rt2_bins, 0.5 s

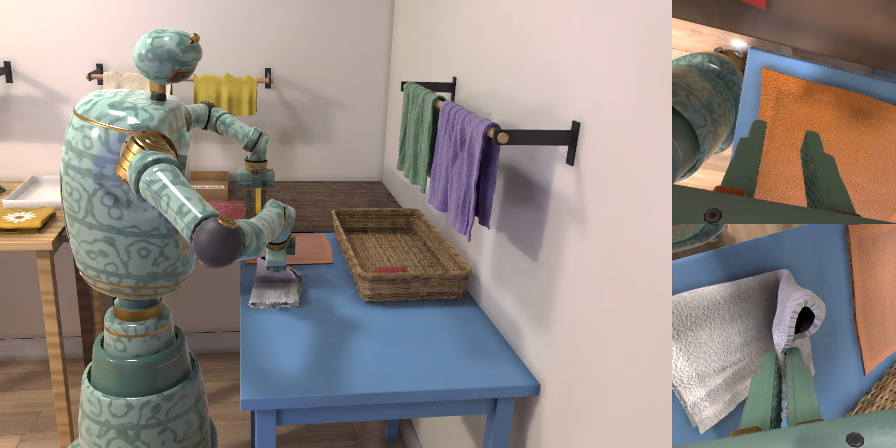R 362 -121 84, 5 60 -80, 7 79 60, 6. L 328 297 102, 0 0 -100, 100 -1 0, 29. Base. Camera 253 -1606 715, 16 93 -33, 99 -16 4

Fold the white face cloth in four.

0 125 99 104 155 126 129 239 128 128 128 128 128 128 188 128 128 128
